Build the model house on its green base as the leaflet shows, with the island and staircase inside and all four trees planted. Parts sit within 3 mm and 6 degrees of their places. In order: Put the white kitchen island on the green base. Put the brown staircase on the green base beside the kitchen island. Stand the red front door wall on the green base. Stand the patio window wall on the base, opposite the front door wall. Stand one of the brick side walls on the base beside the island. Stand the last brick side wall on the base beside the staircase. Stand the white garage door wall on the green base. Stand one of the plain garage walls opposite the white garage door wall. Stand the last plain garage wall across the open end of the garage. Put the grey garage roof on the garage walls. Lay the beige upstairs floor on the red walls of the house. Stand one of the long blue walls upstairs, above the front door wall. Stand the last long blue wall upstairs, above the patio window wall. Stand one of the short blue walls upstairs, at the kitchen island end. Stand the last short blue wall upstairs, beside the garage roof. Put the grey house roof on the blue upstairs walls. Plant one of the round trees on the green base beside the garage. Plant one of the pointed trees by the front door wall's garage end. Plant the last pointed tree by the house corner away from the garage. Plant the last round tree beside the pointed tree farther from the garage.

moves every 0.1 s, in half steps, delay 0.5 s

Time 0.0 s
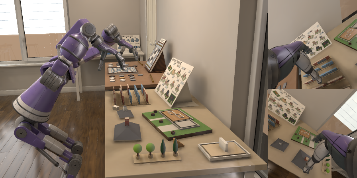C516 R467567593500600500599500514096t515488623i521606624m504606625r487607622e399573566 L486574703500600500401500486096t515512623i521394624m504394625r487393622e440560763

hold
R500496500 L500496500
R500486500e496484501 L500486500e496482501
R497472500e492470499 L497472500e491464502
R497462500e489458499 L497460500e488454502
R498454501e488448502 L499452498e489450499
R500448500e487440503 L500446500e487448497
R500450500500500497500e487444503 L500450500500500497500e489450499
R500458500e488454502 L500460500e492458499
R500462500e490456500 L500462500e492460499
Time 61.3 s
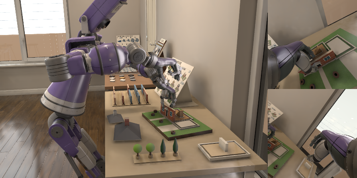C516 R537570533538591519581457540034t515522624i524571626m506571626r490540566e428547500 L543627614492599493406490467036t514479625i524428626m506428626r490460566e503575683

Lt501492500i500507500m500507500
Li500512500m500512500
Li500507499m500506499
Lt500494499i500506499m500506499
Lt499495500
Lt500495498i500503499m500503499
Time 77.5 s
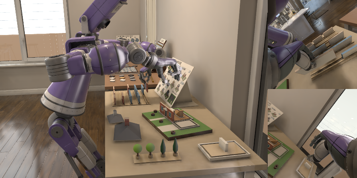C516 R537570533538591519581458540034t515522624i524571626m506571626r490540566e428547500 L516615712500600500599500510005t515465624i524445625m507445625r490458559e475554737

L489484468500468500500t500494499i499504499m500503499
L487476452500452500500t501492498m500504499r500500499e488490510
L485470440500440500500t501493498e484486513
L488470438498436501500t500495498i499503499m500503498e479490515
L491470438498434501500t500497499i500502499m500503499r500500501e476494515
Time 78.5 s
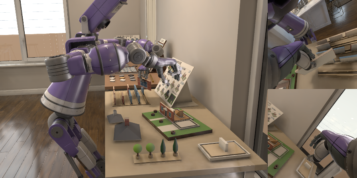C516 R537570533538591519581457540034t515522624i524571626m506571626r490540566e428547500 L512608697500600501581500558004t515465624i524445625m507445625r490458558e470551740

L518478439497436500500
L523480440500436500500t500497499
L529480440500434500500e504482499
L533482439497434500500t500498499i500501499r500500501e510478497
L536484440496434498500m499501499r500500502
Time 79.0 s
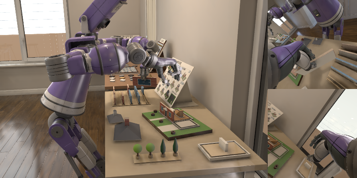C516 R537570533538591519581458540034t515522624i524571626m506571626r490540566e428547500 L513602682499600501538500593005t515465624i524445626m507445625r490459561e466549743

L540486442499434498500t500498500
L545488441499434498500t501495499i500502499m500502499
L549494442499436498500t501492498i499503499m500503499r500500498
L553494441499434498500
L559498442499434498500r500500497
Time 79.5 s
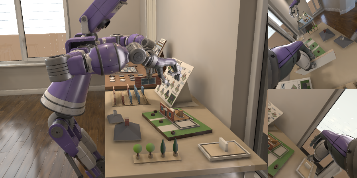C516 R537570533538591519581458540034t515522624i524571626m506571626r490540566e428548500 L520596665498600499478500598005t515466624i523446626m507445625r490459561e467546742

L564502443499434496500t501495499r500499498
L567508443500434497500i500503499r500499498
L573514444500434497500e573500402
L575524444500434497500t500496499m500502499e568506390
L578536447500436497500i500502500r500501501e558518388
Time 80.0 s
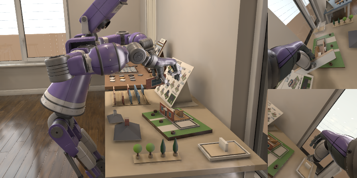C516 R537570533538591518581458540034t515522624i524571626m506571626r490540566e428548500 L533594648498600497422500562004t515465624i523445625m506445625r490459561e483540730

L579556448500438497500t500497499r500501502e551536382
L573570454500444497500m500501499e538546384
L556584465500458497500t500498499i499501499r500500502e523552404
L536584478502474496500m500501500r500500502e510552433
L518566490502486496500t500498500r500501502e503540462
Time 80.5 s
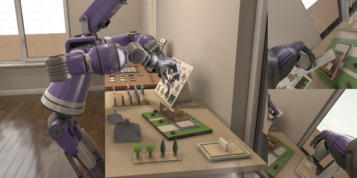C516 R537570533538591518581458539034t515522624i524571626m506571626r490540566e428547500 L550597635500600496401501512005t515465624i524445625m506445625r490458558e499541710

L506548498t500495499i500502500m500502500
L503524500t501493498i500503499m500503498r500500499
Lt500494498r500499498
Lt500496499m499503499
Li499502500
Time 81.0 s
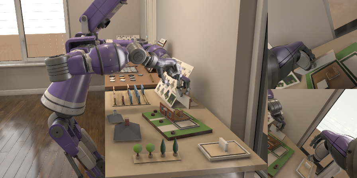C516 R537570533538591518582458540034t515522624i524571626m506571626r490540566e428547500 L567618624502600497406501467006t515466624i524445625m507445625r490459562e507555682

hold
hold
Lt500496499m500502499r500500501
Lt500497499i500502499
L500500500499500498500m500501499r500501502
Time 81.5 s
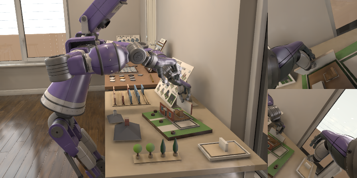C516 R537570533538591519581458540034t515522624i524571626m506571626r490540566e428547500 L568622624503600497406502466004t515465624i524446625m507445625r490459561e507557682

L501500502496500495500t500498499r500501502
L500502503494498492500t500498500
L500510503495498494500t500497500r500500501
L500518500497500497500t501495499
L500522500
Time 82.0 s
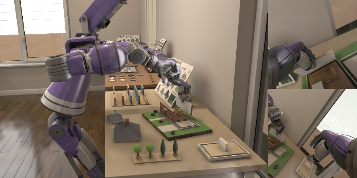C516 R537570533538591519581458540034t515522624i524571626m506571626r490540566e428547500 L568622624504600497406502466005t515466624i524446626m506446625r490459561e507557682

L500524500t501496499
L500520500t500497500
L500514500t500498500
L500508503i500501500m500501500
L498504504r500500501
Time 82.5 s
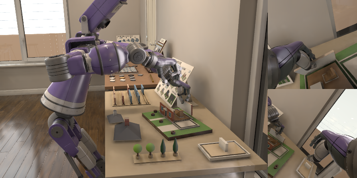C516 R537570533538591519581458540034t515522624i524571626m506571626r490540566e428547500 L568624624508599494406506466005t514466625i524446625m506445625r490459563e507559684

L498502504
L499502506
L500504503503500500500r500500501
L499508498504500502500
L501508494
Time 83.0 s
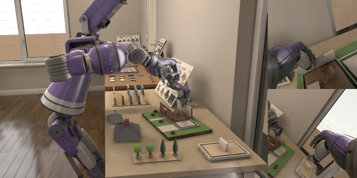C516 R537570533538591519581458540034t515522624i524571626m506571626r490540566e428547500 L568629624508599494406506466005t514466625i524446626m506445625r490459563e506561683

L502506496503500500500
L502504499503500500500t501498499
L500504497
hold
hold
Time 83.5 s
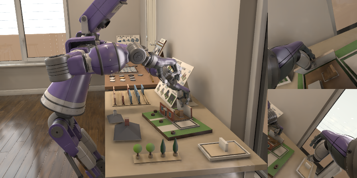C516 R537570533538591519581458540034t515522624i524571626m506571626r490540566e428547500 L568630625508600495406506466006t514466625i524446626m506445626r490459565e506562683

hold
hold
hold
L501482502e503482500
L501466502
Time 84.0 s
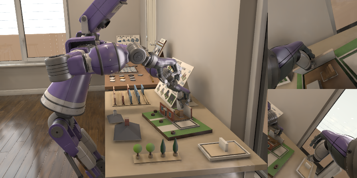C516 R537570533538591519581458540034t515522624i524571626m506571626r490540566e428547500 L568631624507600497406506466006t515466625i524446626m506445626r490459565e506562681

L500458500
L499464498
L500476500497500500500
L500492500494500499500
L502500499496500498500
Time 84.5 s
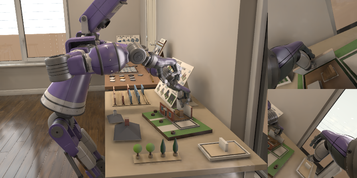C516 R537570533538590519581457539034t515522624i524571626m506571626r490540566e428547500 L568627624508600497406506466006t515466625i524446626m506445626r490459565e507559682

hold
hold
hold
hold
L498504501497500503500
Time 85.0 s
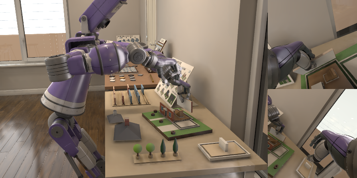C516 R537570533538591519581458540034t515522624i524571626m506571626r490540566e428547500 L568622624508600494406505466006t515466625i524446626m506445626r490459565e507557684

L497510503494500505500
L498516501
L500520500
L500522500
L500524500
L499520498
L500516500
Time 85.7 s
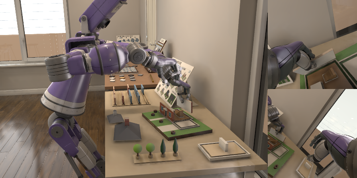C516 R537570533538591519581458540034t515522624i524571626m506571626r490540566e428547500 L568624624506599491406503465006t515466625i524446626m506445626r490459565e506559685

L500508503
L498502504
L498500504e501492504
L498500504
L498502501
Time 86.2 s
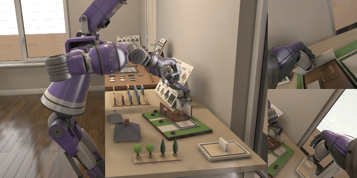C516 R537570533538591519581458540034t515522624i524571626m506571626r490540566e428547500 L568630624506599491406503466006t515466625i524446626m506445626r490459565e506562684

L502506499503500500500
L502508499504500502500
L502506499
L500504497503500500500
L500502497503500500500
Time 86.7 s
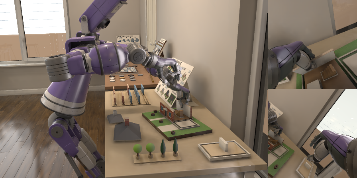C516 R537570533538591519581458540034t515522624i524571626m506571626r490540566e428547500 L568631625506599491406503465006t515466625i524446626m506445626r490459565e506562684

hold
L500502500
hold
hold
hold
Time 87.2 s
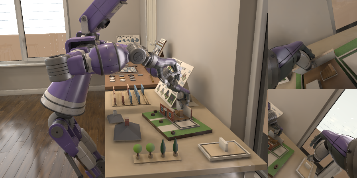C516 R537570533538591519581458540034t515522624i524571626m506571626r490540566e428547500 L568632624505600494406503466006t515466625i524446626m506445626r490459565e506562682

Lt500499500
Lt501500500i500501500m500501500
Lt500501500i500499500m500499500
Lt500502500i500498500m500498500
Li500497500m500497500
hold
Lt500499500i500497500m500498500
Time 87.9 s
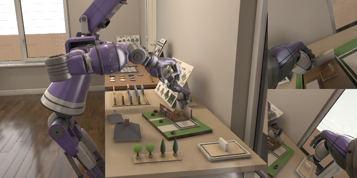C516 R537570533538591519581458540034t515522624i524571626m506571626r490540566e428547500 L568632624505600494406503466006t515467625i524446626m506445626r490459565e506562682

Lt500497500r500500501
Lt500499500i500497500m500497500
hold
hold
hold
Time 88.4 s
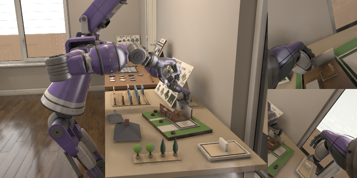C516 R537570533538591519581458540034t515522624i524571626m506571626r490540566e428547500 L568632624505600494406503466011t515468625i524443626m506442626r490459565e506562682

L500492500
L500480500
L500460500
L500440500
L500442500e505464506
L500466500
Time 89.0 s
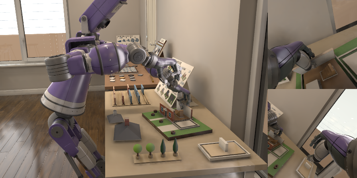C516 R537570533538591519581458540034t515522624i524571626m506571626r490540566e428547500 L568632624505600494406503466013t515467625i524440626m506439626r490459566e506562682

L500486500
hold
hold
hold
L485488520i500499500m500499500
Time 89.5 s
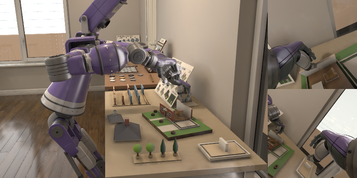C516 R537570533538591519581457540034t515522624i524571626m506571626r490540566e428547500 L568621624505600494406503466013t515467625i524440626m506439626r490459566e507556684

L470476545501502502500t500501500
L454474573501504502500t500502500i500498500m500498500
L441482592501506502500m500499500e469476605
L437488600501506502500t500502500i500498500m500498500e457476609
L434490605501506502500e446482608
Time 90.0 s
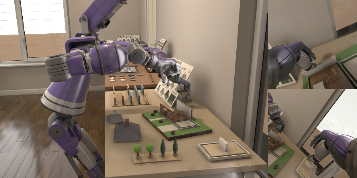C516 R537570533538591519581458540034t515522624i524571626m506571626r490540566e428547500 L567619625505600494406503466013t515467625i524439626m506439626r490459566e507555684

L434494600503506503500t500503500i500497500m500497500e438488602
L433496601503506503500t500501500i500499500m500499500e427490601
L432498604503506503500t500503500i500497500m500497500e416492597
L432498604503506503500t500501500i500499500m500499500e404492591
L434500603t500503500i499497500m500497500e393496584
